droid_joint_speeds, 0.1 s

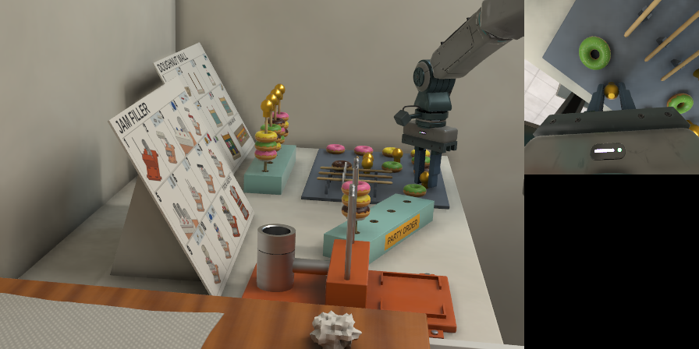R joints -47 55 -75 134 71 57 69, 411 -74 27, 0 0 -100, 58 -82 1, 25. Torso joints 521. Base. Camera 923 1522 485, -9 -96 -27, -100 9 2

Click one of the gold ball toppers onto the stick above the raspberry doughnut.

[-0.09, -0.03, -0.09, -0.05, -0.11, 0.06, 0.14, 1.00, 0.001, 0.000, 0.000, 0.00]
